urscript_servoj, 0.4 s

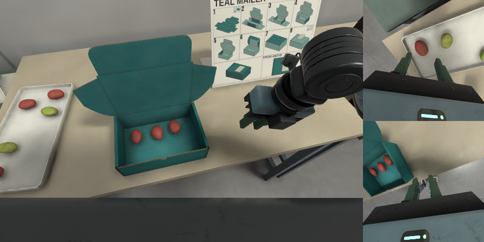R joints 111 53 -82 132 82 -83 79, 407 -170 940, 15 18 -97, 1 -98 -18, 26. L joints 127 102 -109 116 -95 84 -101, 327 536 875, 0 0 -100, 90 -43 0, 59. Torso joints 406. Base. Camera 183 0 1298, 54 0 -84, 0 -100 0
servoj([1.9298, 0.9305, -1.4379, 2.3089, 1.4383, -1.4425, 1.3765]) # right
rq_move(194) # right
servoj([2.2219, 1.7766, -1.8974, 2.0166, -1.6622, 1.4591, -1.7610]) # left
rq_move(118) # left
set_torso([0.406])
set_base([0.000, 0.000, 0.0000])

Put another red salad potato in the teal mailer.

servoj([2.2228, 1.7795, -1.9096, 1.9981, -1.6669, 1.4508, -1.7656]) # left
set_base([0.000, 0.000, 0.0002])
